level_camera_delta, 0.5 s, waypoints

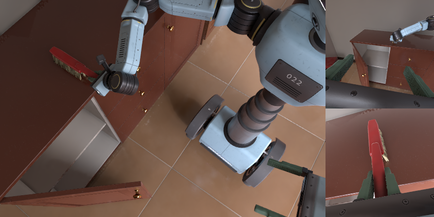R -264 837 475, -67 59 46, 57 0 82, 23. L 238 607 56, -88 25 40, 45 19 87, 110. Camera 897, 0 93 38, 100 1 0

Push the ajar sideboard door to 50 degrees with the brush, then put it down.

R500500500500501500532 L500500500
